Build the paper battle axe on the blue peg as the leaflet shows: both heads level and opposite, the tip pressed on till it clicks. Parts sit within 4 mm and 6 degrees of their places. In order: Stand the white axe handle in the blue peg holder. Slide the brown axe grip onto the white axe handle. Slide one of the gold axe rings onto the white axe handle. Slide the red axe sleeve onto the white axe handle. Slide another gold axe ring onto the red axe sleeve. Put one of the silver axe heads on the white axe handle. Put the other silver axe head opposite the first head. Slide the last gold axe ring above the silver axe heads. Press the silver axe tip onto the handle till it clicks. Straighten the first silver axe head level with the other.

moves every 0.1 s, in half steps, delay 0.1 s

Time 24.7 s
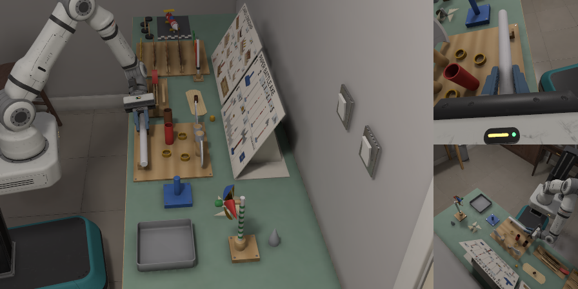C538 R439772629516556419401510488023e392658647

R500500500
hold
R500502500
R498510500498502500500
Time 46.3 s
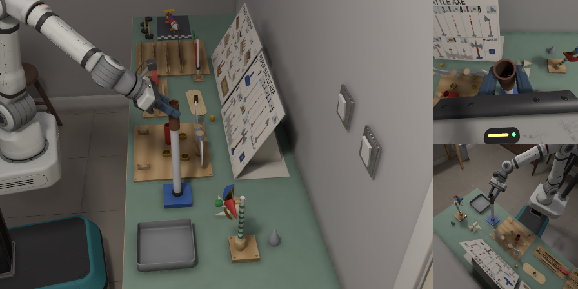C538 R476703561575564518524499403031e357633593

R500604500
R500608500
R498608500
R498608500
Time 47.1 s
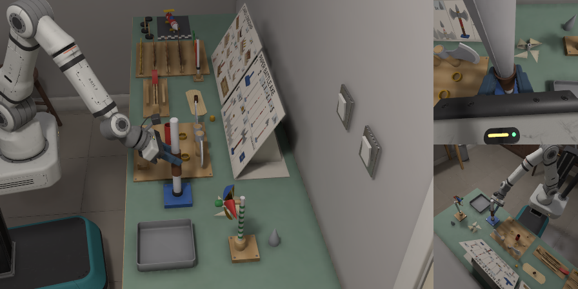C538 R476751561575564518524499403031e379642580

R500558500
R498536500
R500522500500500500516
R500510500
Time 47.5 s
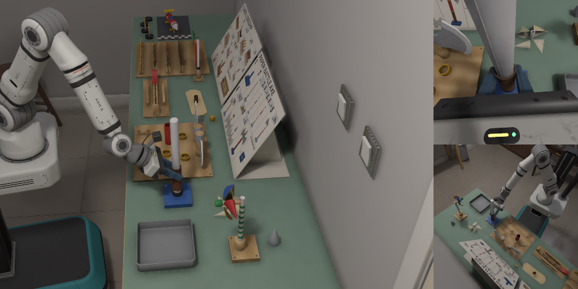C538 R476764561575564517523499403031e388648576

hold
hold
hold
hold
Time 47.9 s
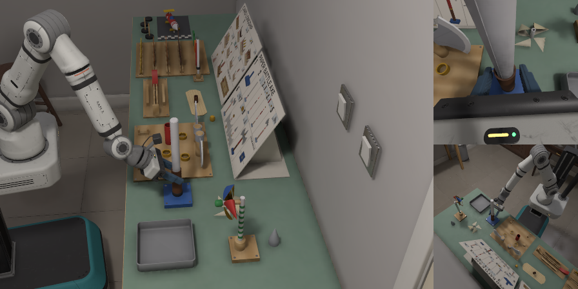C538 R476766561575564517524499403047e389649575

hold
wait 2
R473494494
R446488490
R433484497
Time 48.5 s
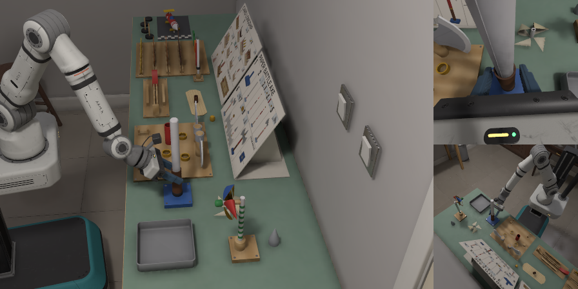C538 R474765561574564517523499403047e388648575

R437490515500496502500
R450500548503490504500
R467508577505486503500
R494516600503480504500
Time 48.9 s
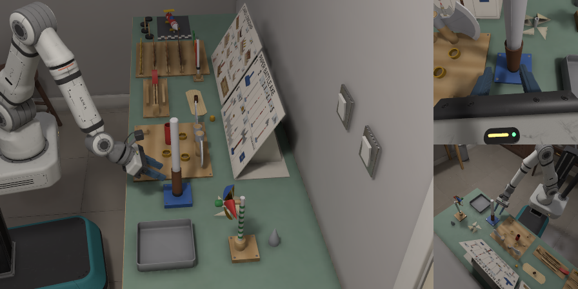C538 R461763564573565520526500404047e380643577

R521522604500476502503
R542524599500476500500
R556526593502476498500
R557524591499476496500
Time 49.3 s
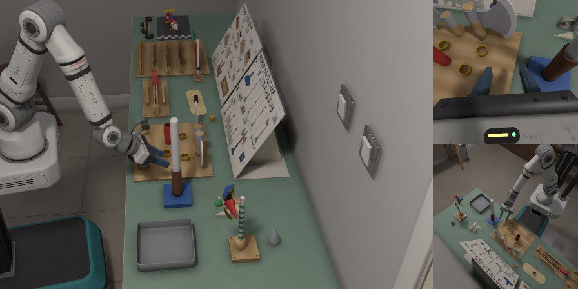C538 R463767583569566530539501408047e387645583

R551522588499478496500
R535516576500482498500
R518512556502486500500
R506506529502492500500
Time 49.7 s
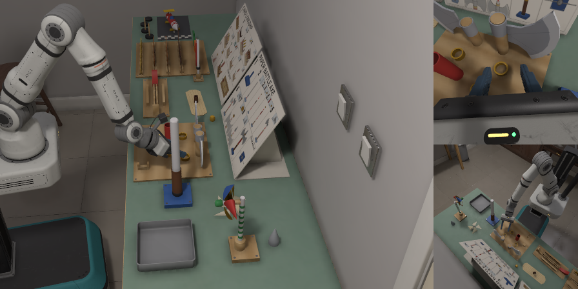C538 R474772602565565541554500416050e397650589

R499502510
hold
hold
R506516501498500498500
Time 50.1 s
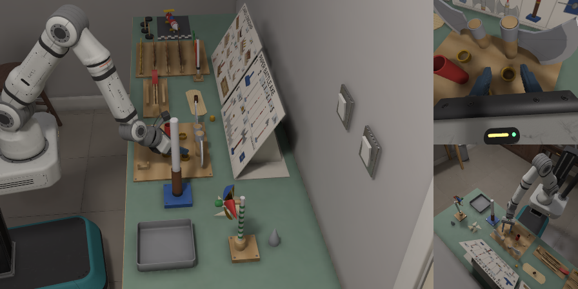C538 R476773608562564544558501418050e399651590

R513532504
R515538506
R515534504
R511528505
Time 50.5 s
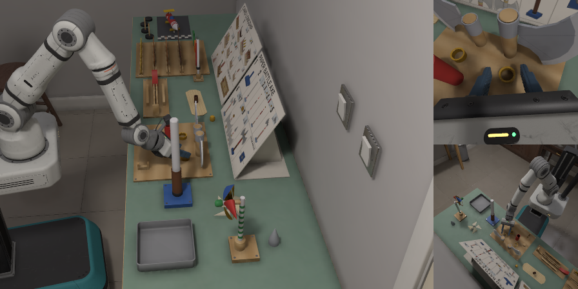C538 R478778608563564544558499418050e404655590

R509522505498500500480
R505512503
hold
R500502500
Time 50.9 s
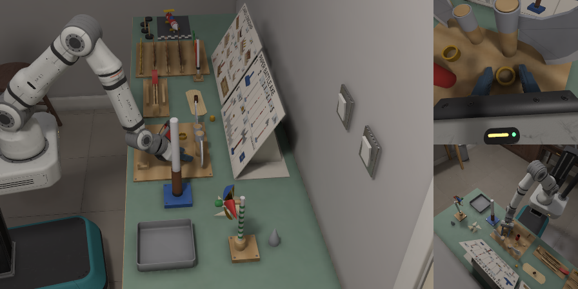C538 R480783609563565543558499418042e408659590

hold
hold
hold
hold
R491472493
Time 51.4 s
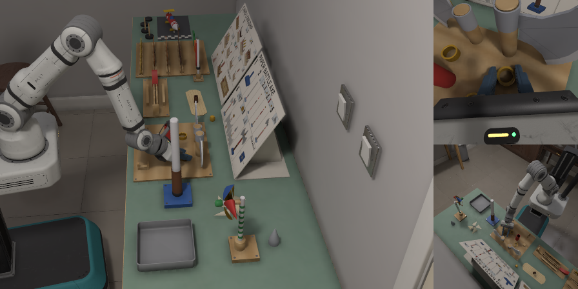C538 R480783609563565543558499418032e408659590

R484440486502500502500
R480410477507504505500
R484398472510508513500
R488392469510510517500
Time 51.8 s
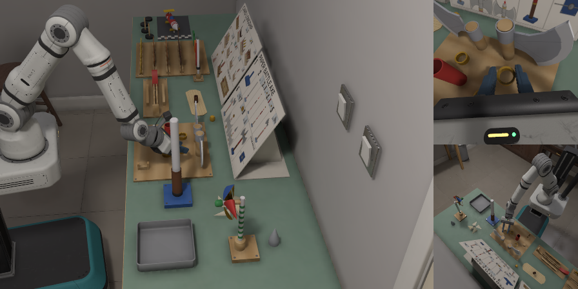C538 R477773607562565544557502418032e399651590

R489392467508512517500
R491392465504516514500
R493390465499518510500
R495390464496516503500
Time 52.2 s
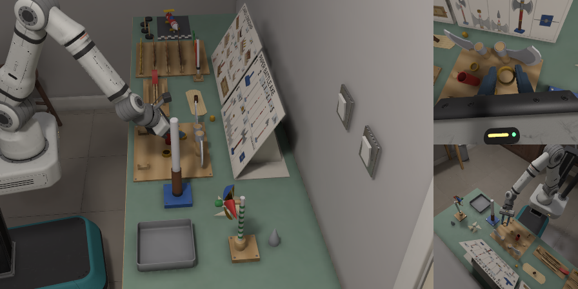C538 R475750599559569542548512413032e380640592

R499392462495516497500
R500392458495516491500
R497392454492516489500
R495396450492518489500
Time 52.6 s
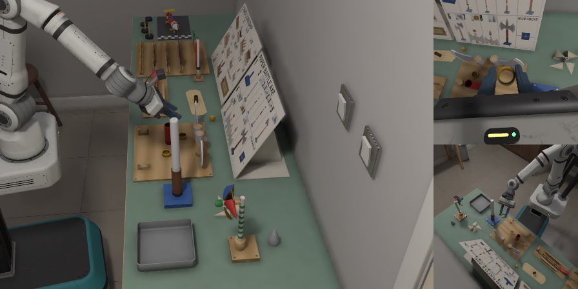C538 R474723590566568531536507407032e362634596

R493402449492518489500
R490418457495516491500
R488442469497512492500
R492470485497508496500
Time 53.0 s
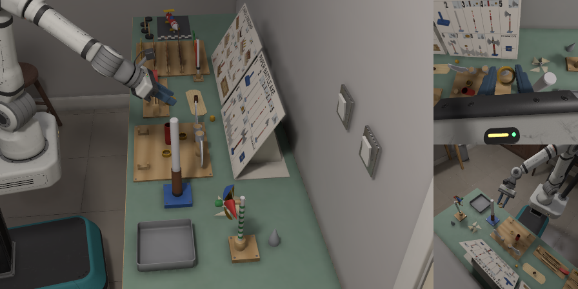C538 R472704580574565520525501403032e349631599

R497490494
hold
hold
R507500479
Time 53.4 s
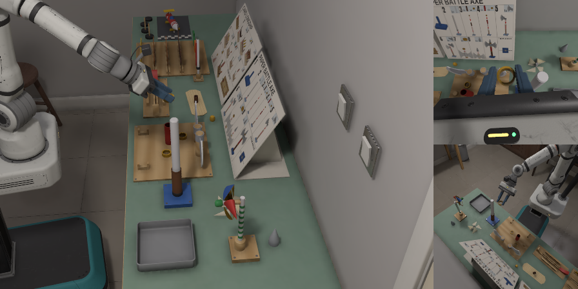C538 R471702579575564517523500403032e346631601

R512502456
R517504435
R518504431
R516510441
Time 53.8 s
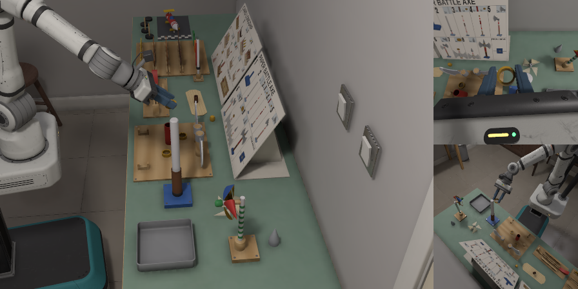C538 R473702569575564518523500403032e350631598

R512516460
R507518479
R503520492
R502522498
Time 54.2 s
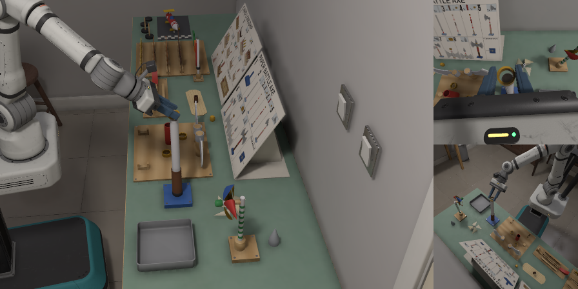C538 R476706561575564518523500403032e356632594

R502524500
R502534500
R500550500
R500572500
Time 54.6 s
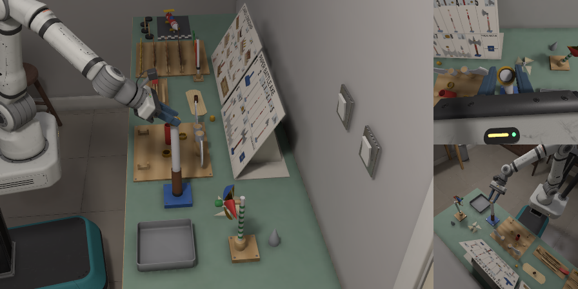C538 R476712561575564518523500403032e359633592

R500590500
R500600500
R500604498
R500604498
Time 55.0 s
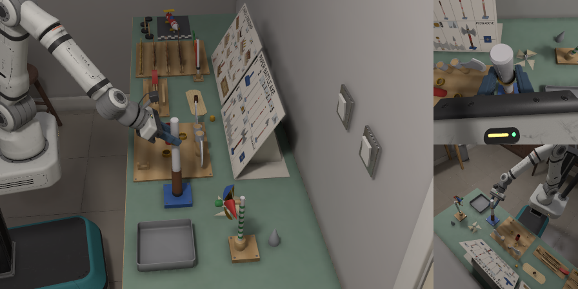C538 R476731561575564518523500403033e367636588

R500600500500500500497
R498582500
R498560500
R498538500
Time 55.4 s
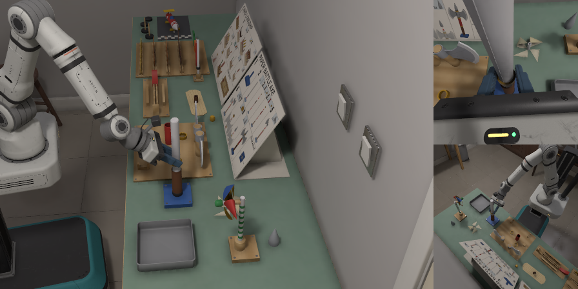C538 R476751561575564518523500403033e378641581

R500522500500500500516
R500510500
hold
hold
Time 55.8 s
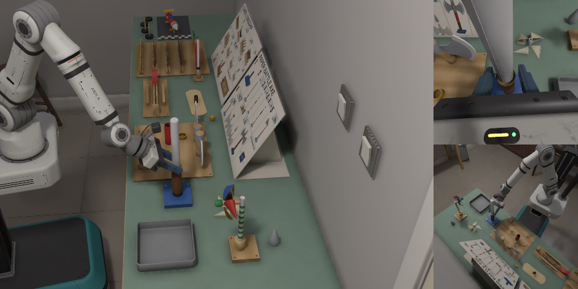C538 R476755561575564518523500403048e382644579

hold
hold
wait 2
R475494493
R450488489
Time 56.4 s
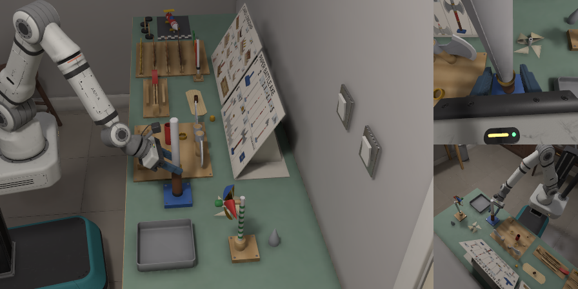C538 R476755561575564518523500403049e382644579

R430484494
R428486506500498500500
R428488534498494502500
R430492564496490503500
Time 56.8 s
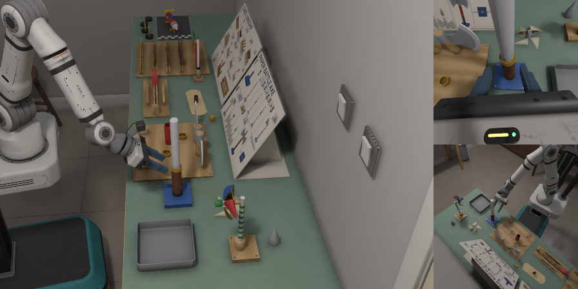C538 R465753560575564518523500403049e373639580

R444498587496484503500
R462506598498480502500
R482512604498476502500
R499514607498472502503
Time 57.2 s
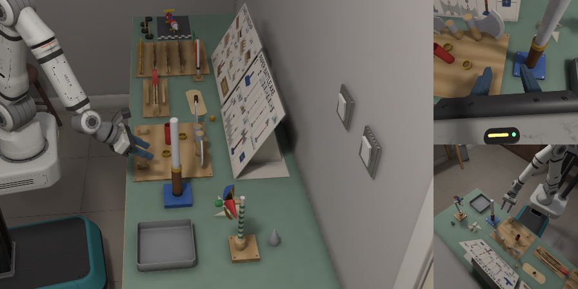C538 R451752577572566524533498406049e365635588

R515518605500470502500
R525522604502472502500
R531524601503472504500
R531524601501472504500
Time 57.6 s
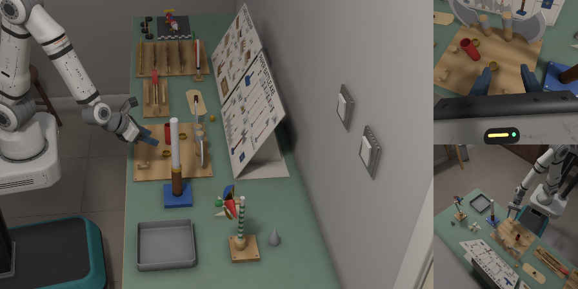C538 R454756599565567537551498414052e370636593

R526526599500472502500
R520524596500474502500
R509518577502480502500
R500512557502486502500
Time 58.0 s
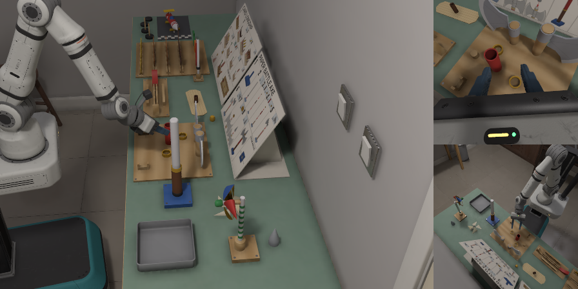C538 R458760618556568548565499424052e381640598

R496506529500492500500
R499502510
hold
hold
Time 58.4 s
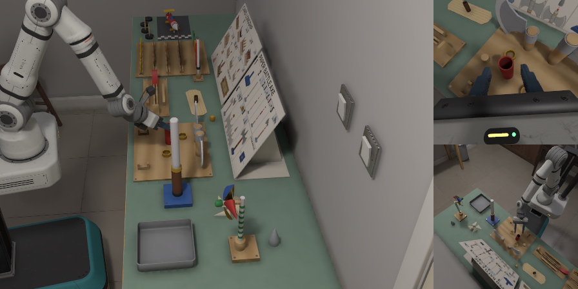C538 R459763628551569552572500431052e384641600

R507518507
R516538516500500498500
R521544519
R519538518500500498500
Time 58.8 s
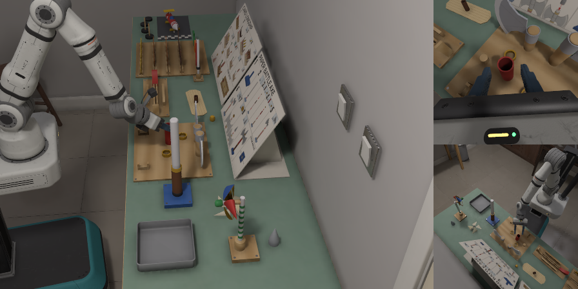C538 R461766629551568552572499431052e388643601

R514530514
R512524510500500500477
R507514507
R502504502
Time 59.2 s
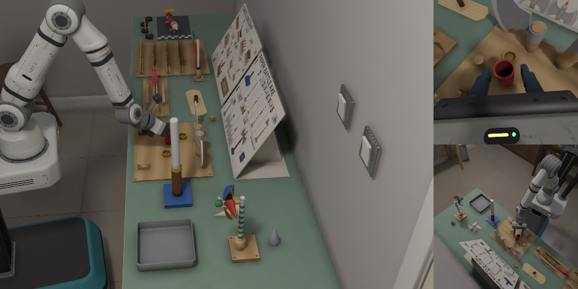C538 R464774633551568552572499431051e396648602

hold
hold
R500500500
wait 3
R500472500
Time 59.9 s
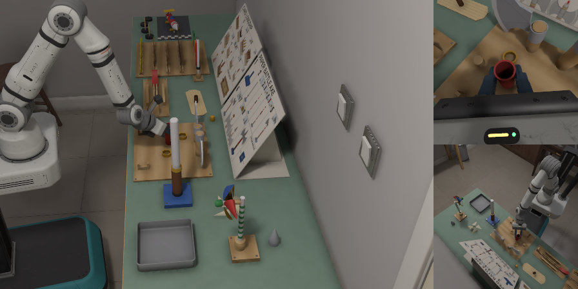C538 R464774633551568552572499431030e397649602

R500442498
R501414490502504500500
R505402477504508501500
R509398462505512503500
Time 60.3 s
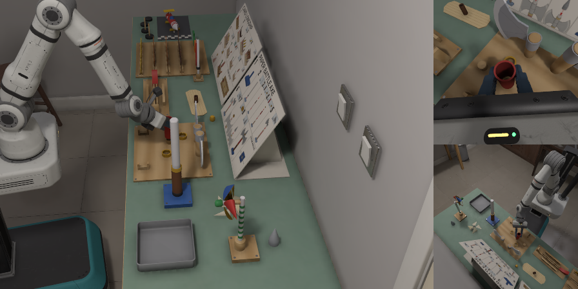C538 R464764632552568552571500430030e387643602

R511400448505516503500
R512404440505520503500
R513406434505522505500
R512408432503524506500
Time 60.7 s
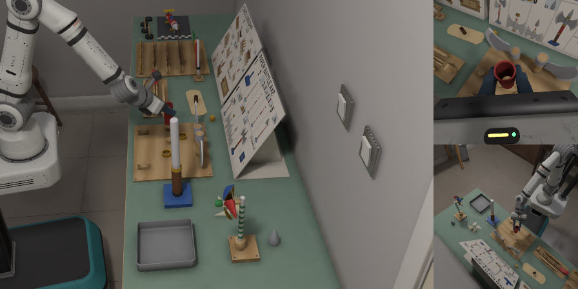C538 R466743622556567549563504422030e370635600

R512410430501526504500
R514410427498528502500
R514410425496528503500
R514410425496530503500
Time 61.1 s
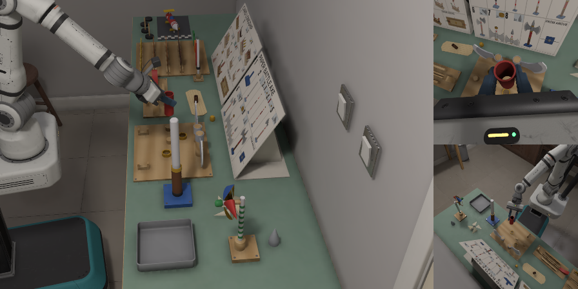C538 R469723607562568538548506412030e356632600

R512412426496532501500
R507412424496534499500
R504414427493534497500
R498428442495528495500
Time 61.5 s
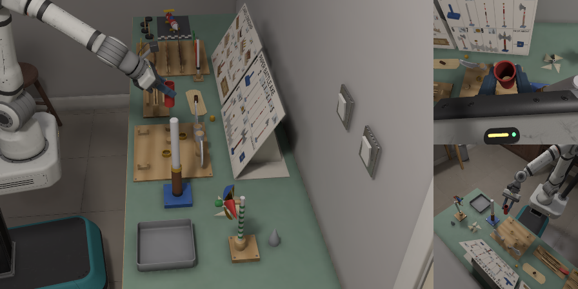C538 R471704591569570521527503404030e346631601

R496446458497520496500
R497472476498512498500
hold
hold
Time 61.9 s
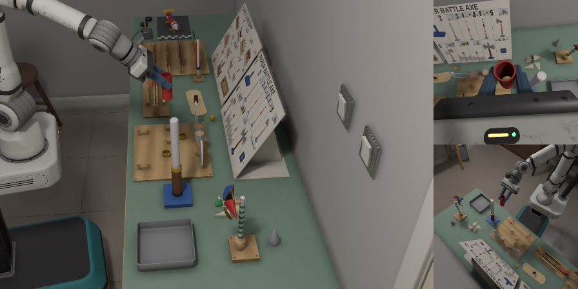C538 R470692581573568509511500401030e341631603

hold
hold
hold
R507500477
R515500449
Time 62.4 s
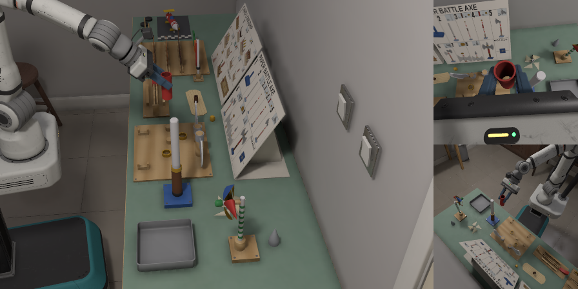C538 R470692581573568508511500401030e341631603

R524502426
R525502420498500500500
R519508433
R514516454
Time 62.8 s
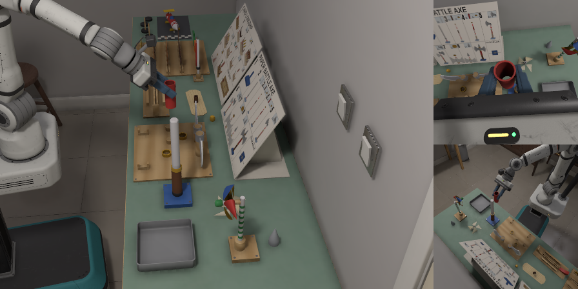C538 R474693570573568508511500401030e348631599

R507520477
R505520489
R502520498
R502522498
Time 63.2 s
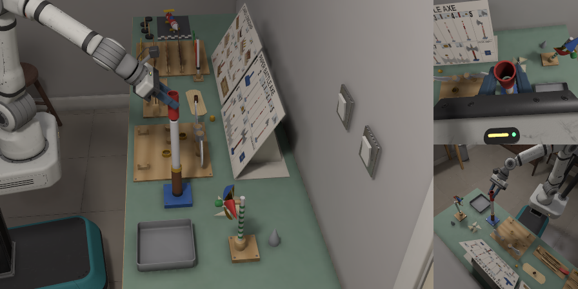C538 R476696561572568508511499401030e353632596

R500532500
R498544500
R500564502
R500582500
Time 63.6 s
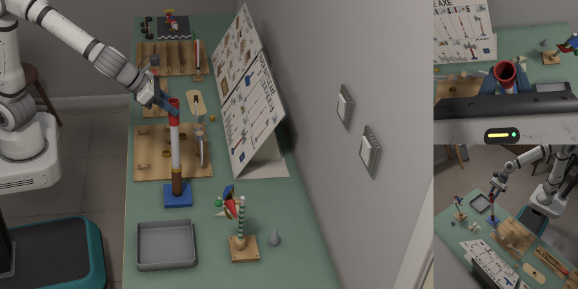C538 R476703561573568508511499401030e355632595

R500596500
R498602500
R498602500
R500594500
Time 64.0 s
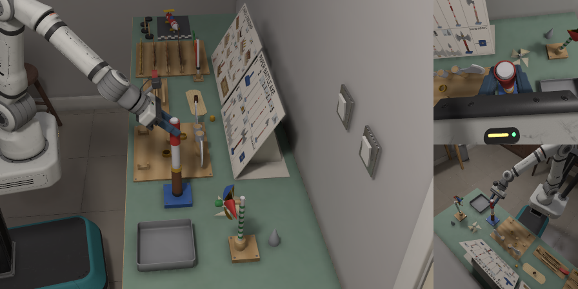C538 R476723561573568508511499401030e362634592

R500574498
R500554498
R498536500
R500522502500500500517
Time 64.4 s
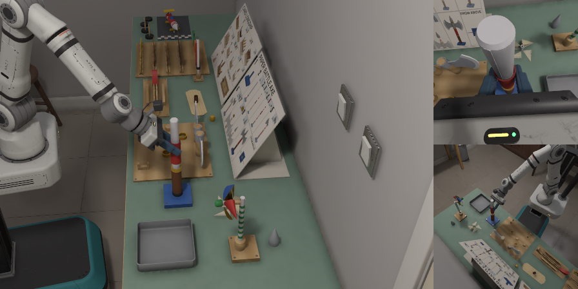C538 R476739561572569507511499401030e371637587

R500510502
hold
hold
hold
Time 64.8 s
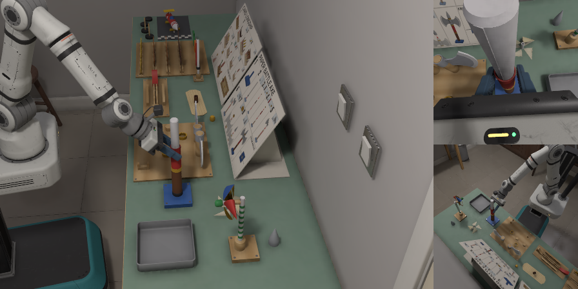C538 R476742561572569507511499401042e373638587

hold
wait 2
R473494498
R447488495
R432488502500498500500
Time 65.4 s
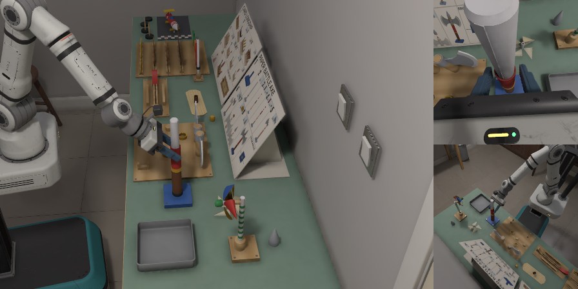C538 R475742561572569508511499401047e371637587

R431498514500496502500
R437516541501490506500
R443532567499484508500
R462548584499476506500
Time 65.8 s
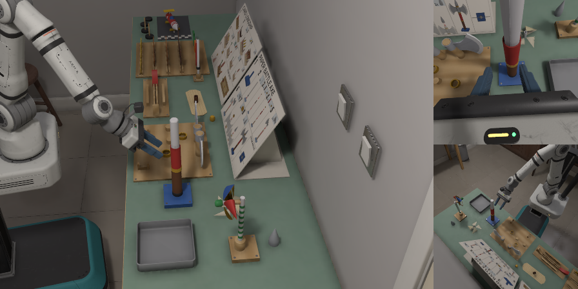C538 R460742564571570510514500401047e362634590

R480556590497472507500
R501560589497470505500
R513562589497468505503
R520562586497470505500
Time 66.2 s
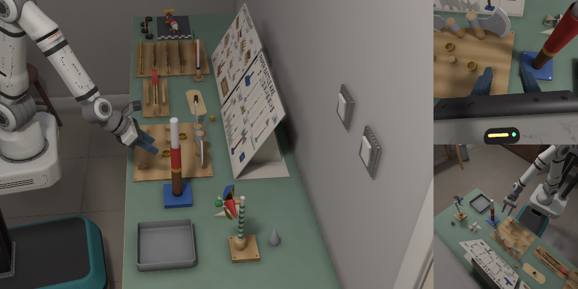C538 R456753583565573521533498406047e366635592

R522560586499470504500
R516560585499472506500
R508556582501476508500
R495544567501480506500
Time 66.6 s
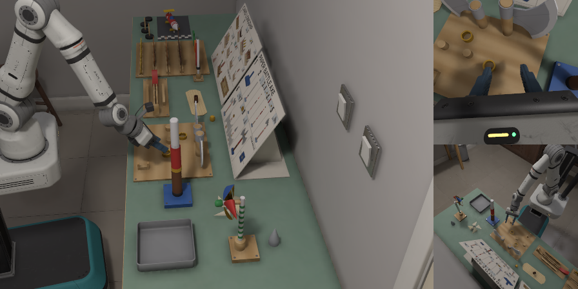C538 R459764599558575532551498414050e382641593

R489532548501486504500
R491516523500492502500
hold
R498498500
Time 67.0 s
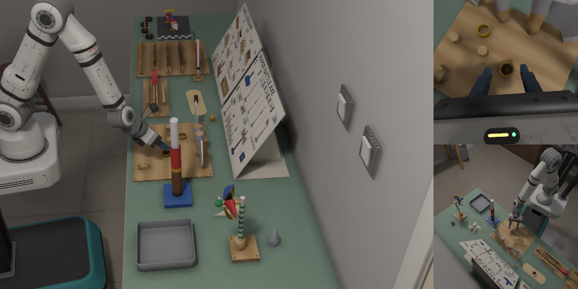C538 R459773612550578539561500421050e389644595

hold
R500500500
hold
R504510501
